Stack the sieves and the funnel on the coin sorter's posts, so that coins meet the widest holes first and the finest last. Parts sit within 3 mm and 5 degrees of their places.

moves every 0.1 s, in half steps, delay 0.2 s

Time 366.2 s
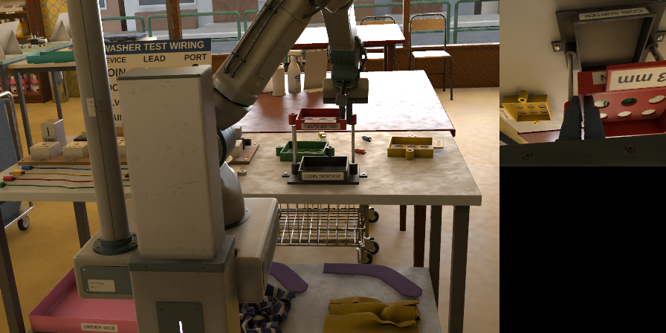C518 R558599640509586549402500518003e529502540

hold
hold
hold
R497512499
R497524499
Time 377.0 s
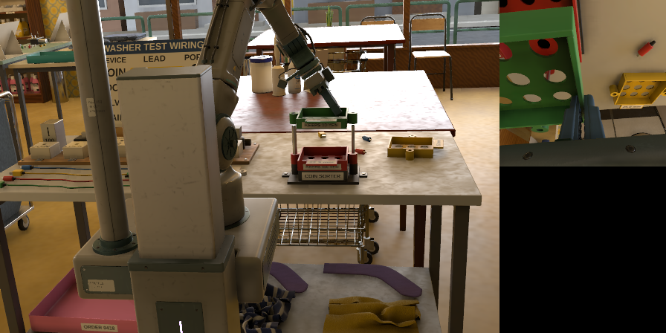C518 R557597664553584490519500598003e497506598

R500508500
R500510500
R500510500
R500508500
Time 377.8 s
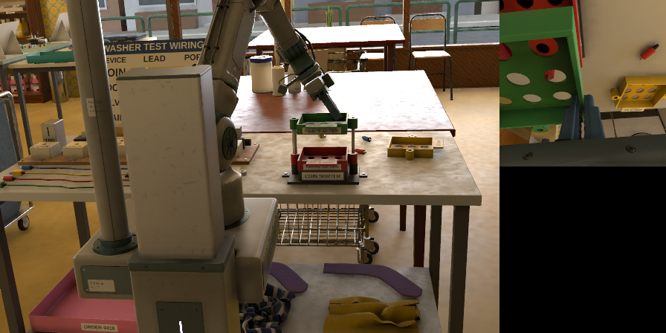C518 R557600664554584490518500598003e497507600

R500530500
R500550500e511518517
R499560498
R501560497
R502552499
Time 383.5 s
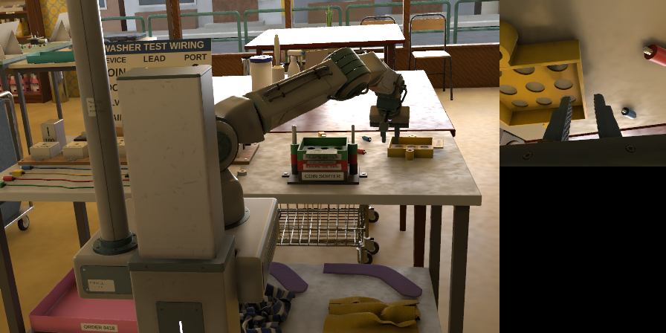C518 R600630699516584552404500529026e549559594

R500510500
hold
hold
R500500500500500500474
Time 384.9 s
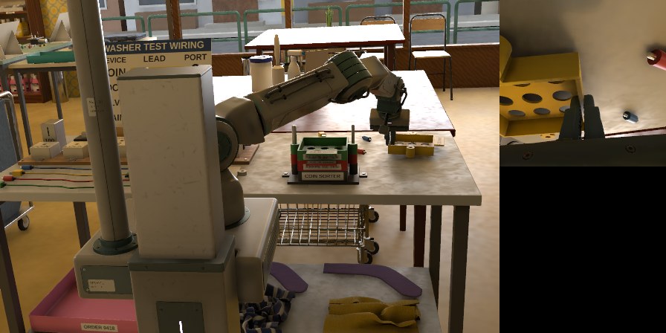C518 R600628699517584552405500531003e549556594

R441412480497546499500
R429420470497556499500e413372509
R427426467497562499500
R429432461497564499500
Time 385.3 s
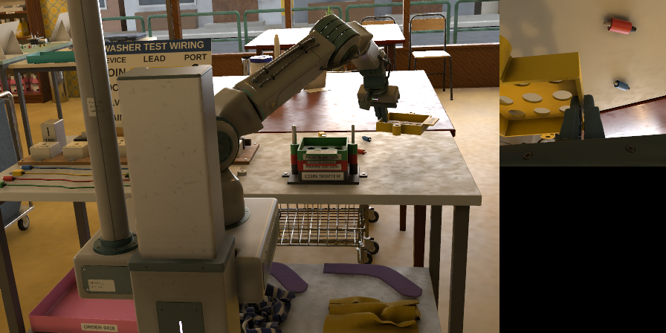C518 R593611697528584547415499552003e541537593

R430436459497566499500
R428446452499568498500
R426456447497570499500
R421474438497568499500e430464506
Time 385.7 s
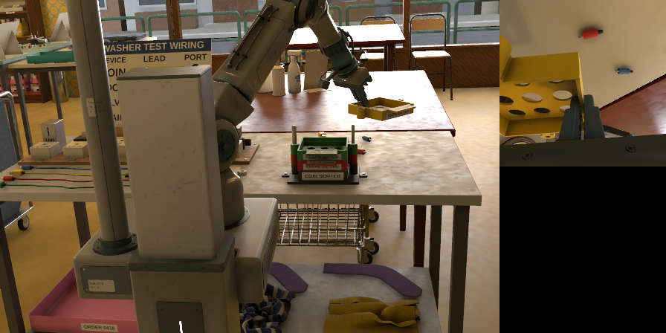C518 R578596689546584529447499585003e519516596

R415490432497564499500
R417502427497556499500
R420510432498546501500
R438516449498530501500
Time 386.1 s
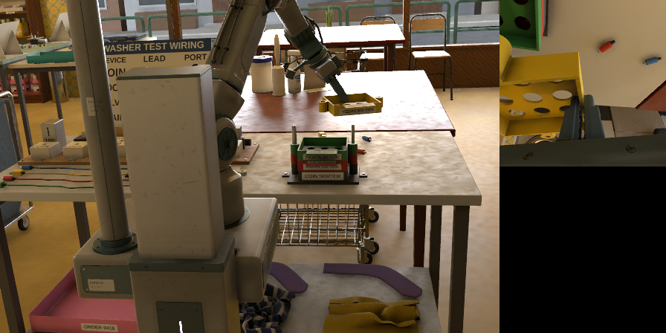C518 R561590677555584505493498600003e503507597

R463520470497516499500
R483516486
R494506497498502501500
hold
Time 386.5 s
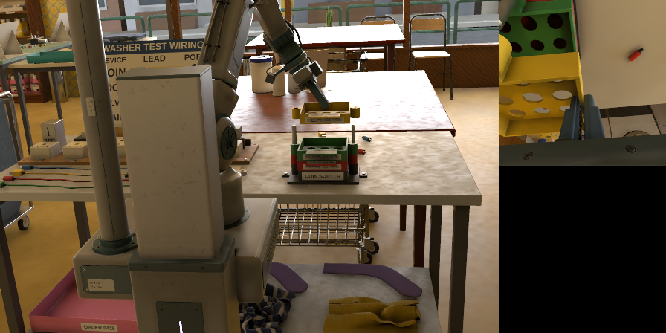C518 R548593666554584492517498598003e496503596

hold
R500502500
R499504498
R497506499497500499500
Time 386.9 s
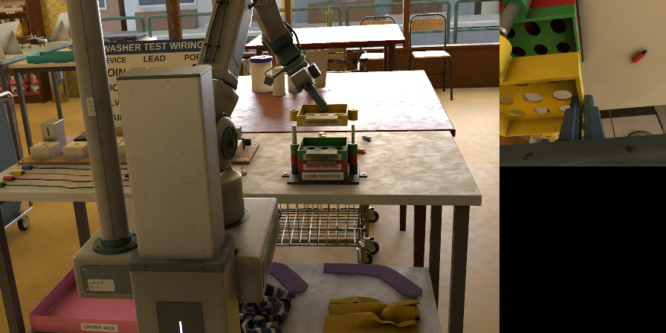C518 R548594665554584491518498598003e496504596

R497508499
R497510499
R499510498
R499510498
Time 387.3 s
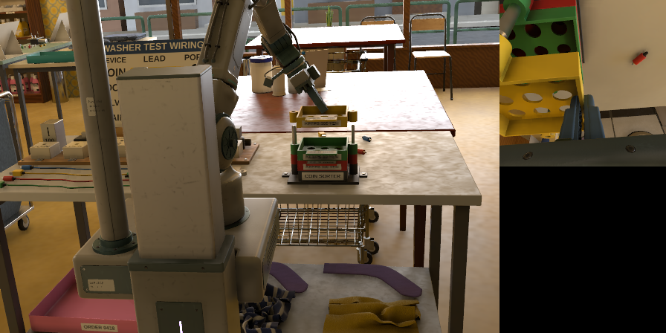C518 R547595665554583491518499598003e496504597

R500510500
R500510500
R500510500
R499508498
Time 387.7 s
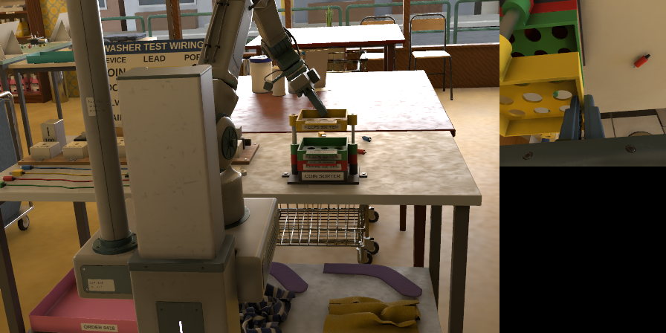C518 R547597665554583491518499598003e496505598

R499504498
hold
hold
R500508500
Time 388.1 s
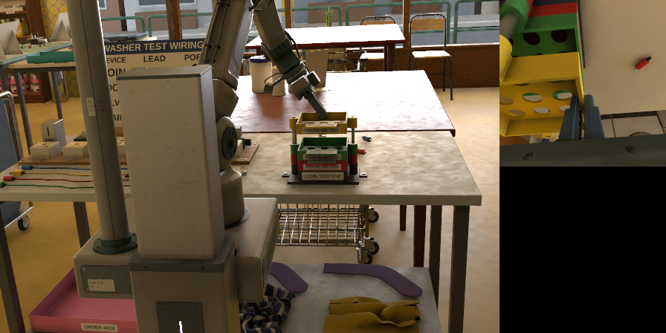C518 R547599665554583491518499598003e496505599

R500518500
R500532500
R500540500
R499538498
R499530498
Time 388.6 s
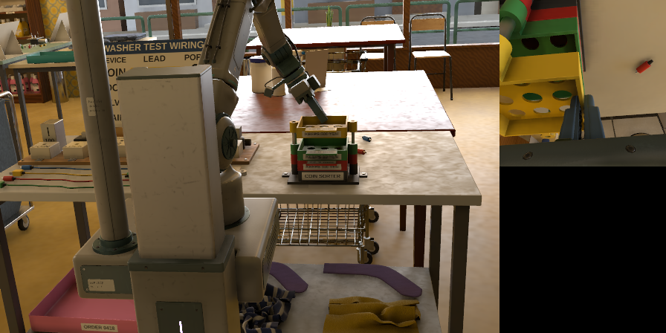C518 R547603665554584491518499598003e496507600

R499520498
R500512500e509508504
hold
hold
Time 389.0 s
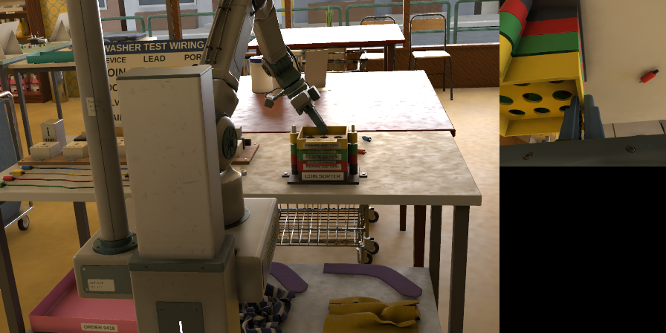C518 R547609665554583491518499598003e497509603

R500502500498500501500
hold
hold
R500502500500500500523
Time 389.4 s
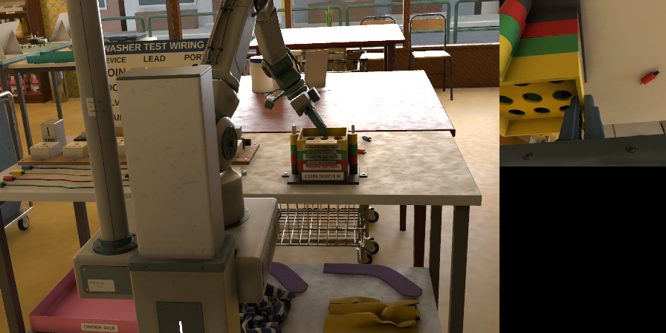C518 R547610665554583490518500598003e498510603

hold
hold
hold
R499496498
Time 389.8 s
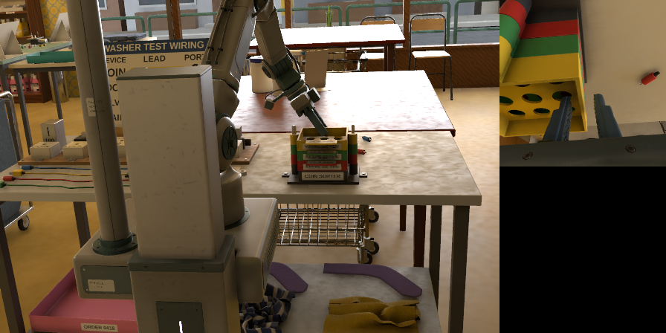C518 R547610665555583490518500598026e497510603

R500482500
R496464500501498502500
R471452502501486502500
R442448502501470502500
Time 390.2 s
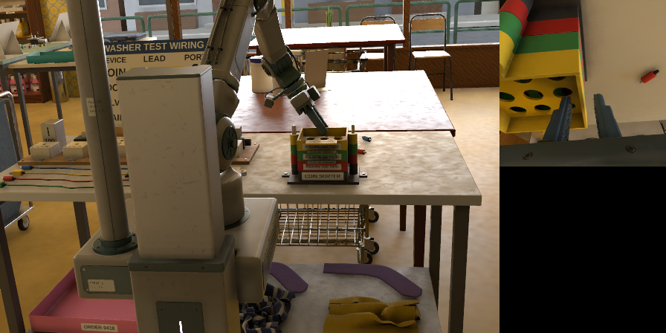C518 R547608665554583490518500598026e497509603

R417454502501456502500
R403462503499448503540
R397472504497444504540
R398478506498440505540
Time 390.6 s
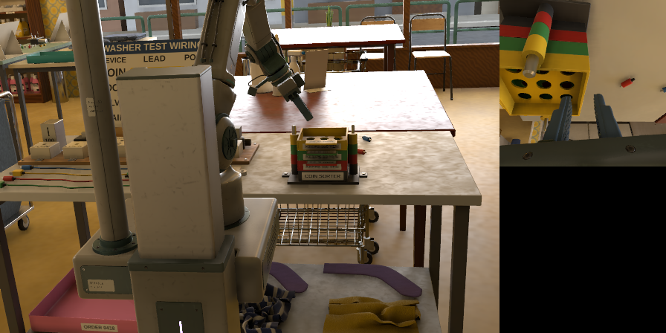C518 R531597666553584506489500599028e490499591

R400486505500438504540
R399494503500438504540
R399504503497438504512
R399512503497438504500e495488473
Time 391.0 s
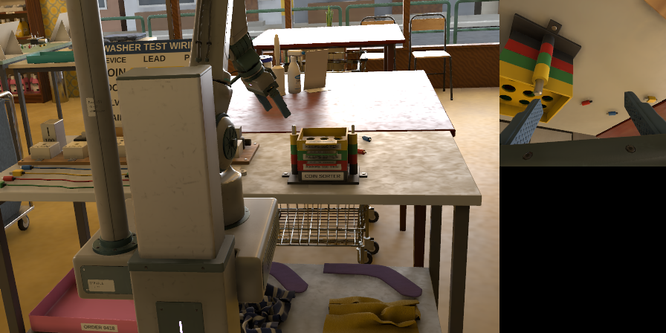C518 R512594667545585525452500588108e485493583

R401524502497438504500
R402534499497438504500
R400544500497440504500
R403550498497444504500
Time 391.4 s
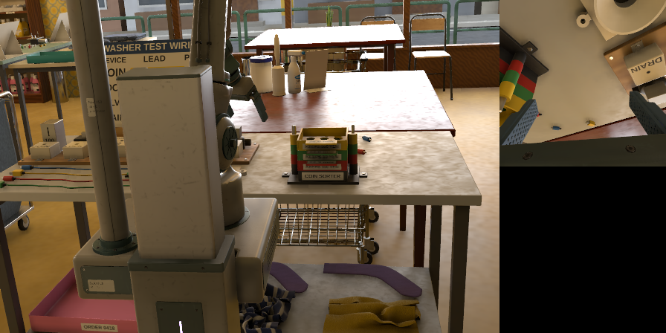C518 R491598667529587541418501557110e482491577

R417558498496450502500
R435564497496460502500
R462558498498476501500
R485542497500490500500e489514531
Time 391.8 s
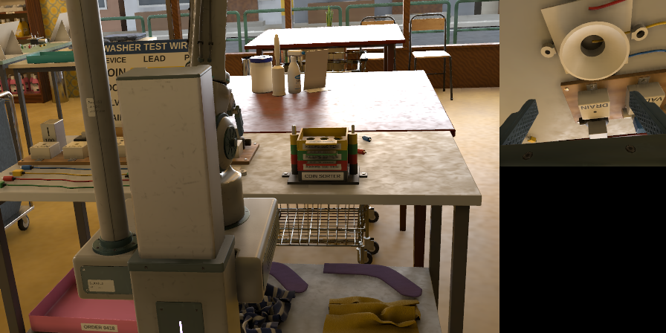C518 R472609667510588546402501521110e482493582

R496522497e495508516
R500508500
hold
hold
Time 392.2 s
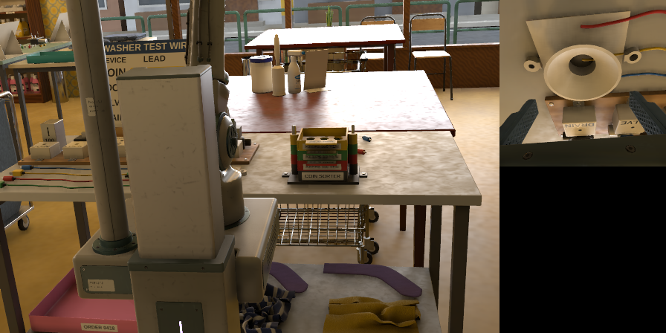C518 R468617667507588546401500514110e479496589

R501512502
R500526504
R498534505
R500536504
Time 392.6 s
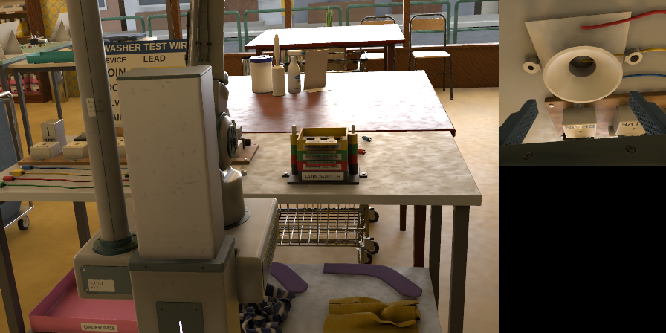C518 R468618667507588546401500514110e479496590

R501534502
R500530500
R502524499
R502520499
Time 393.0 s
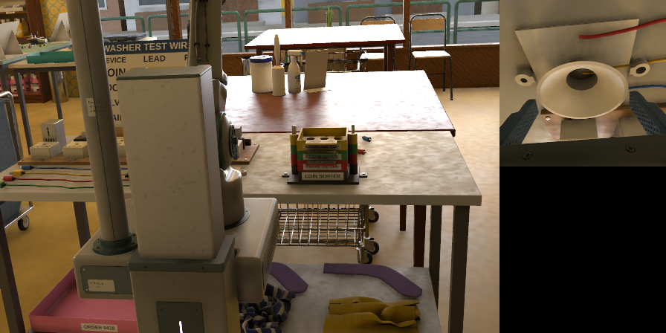C518 R468627668507588546401500514110e477501597

R500512500
hold
hold
R500500500500500500460
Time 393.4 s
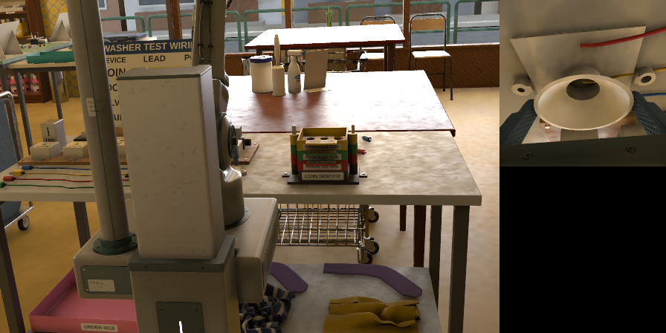C518 R468629668507588546401500514110e479502599

R500500500500500500460
R500500500500500500490
R500500500500500500490
R500500500500500500490
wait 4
R500484500
R500462500
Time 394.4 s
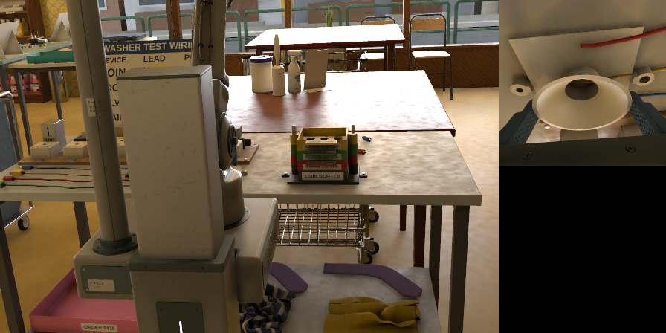C518 R468629668507588546401500514103e479502599

R503440501e486468453
R506430499e514468447
R519422497e535468440
R531412494e544468430
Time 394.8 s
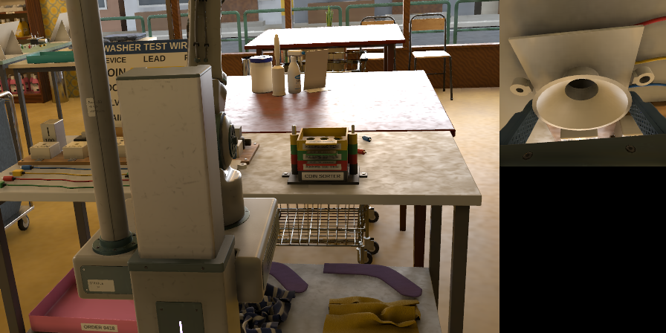C518 R468622668507588546401500514103e477498594

R545410491501502502500
R562416489
R575426487
R583436484
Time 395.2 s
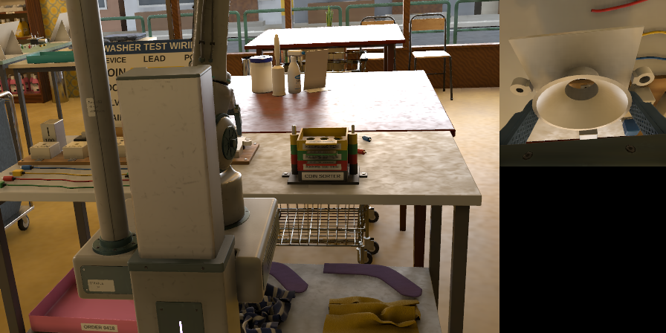C518 R475605667507588546401500515103e485492579

R586444483500502500500
R591450482
R594456480500502500500
R599462480
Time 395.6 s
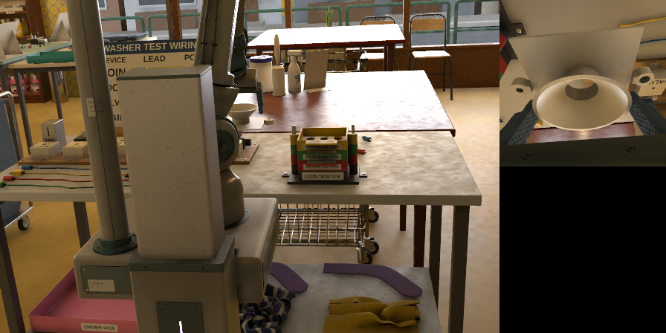C518 R491591663507588546401500516103e491488565

R600474479
R602486478500502500500
R602498478
R602508478499502498500
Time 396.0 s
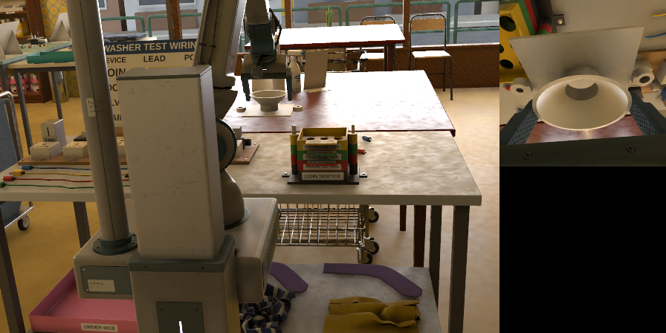C518 R511583659508589546401500516103e495487557

R600516479e560518488
R594518480502502499500e560522488
R577518483e549520489
R548520488e533516498
